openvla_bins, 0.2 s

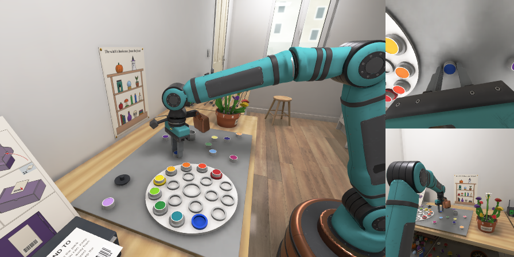R -62 92 714, -2 91 42, -57 -36 74, 34. Camera 417, 2 -91 -42

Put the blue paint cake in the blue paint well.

128 128 128 128 128 128 44
